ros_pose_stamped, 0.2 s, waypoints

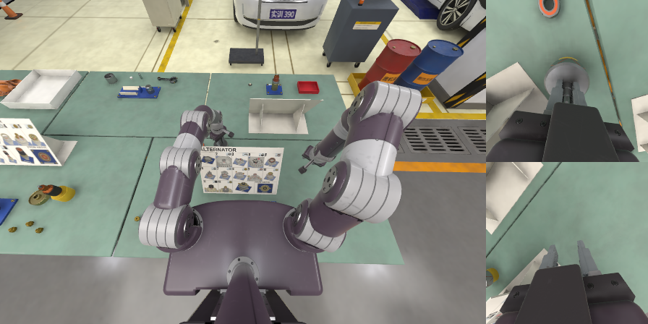R 397 -327 220, 37 -15 -92, -58 -81 -10, 41. L 584 141 85, -1 0 -100, 79 -61 -1, 20. Base. Head 0 62. Camera 11 0 917, 47 0 -88, 0 -100 0
right_pose: {position: {x: 0.3967, y: -0.3272, z: 0.2199}, orientation: {x: 0.929, y: -0.307, z: 0.204, w: 0.015}}
right_gripper: {position: 0.0407}
left_pose: {position: {x: 0.5842, y: 0.1408, z: 0.0855}, orientation: {x: -0.898, y: -0.439, z: 0.005, w: 0.002}}
left_gripper: {position: 0.0196}
base: {forward: 0.0000, left: 0.0000, turn_left: 0.000}
head: {pan: 0.001, tilt: 1.081}

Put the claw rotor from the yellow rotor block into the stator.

right_pose: {position: {x: 0.3952, y: -0.3279, z: 0.2203}, orientation: {x: 0.931, y: -0.303, z: 0.204, w: 0.013}}
left_pose: {position: {x: 0.5850, y: 0.1405, z: 0.1308}, orientation: {x: -0.900, y: -0.435, z: -0.002, w: 0.002}}
left_gripper: {position: 0.0004}
base: {forward: 0.0008, left: 0.0001, turn_left: 0.000}
head: {pan: -0.014, tilt: 1.082}
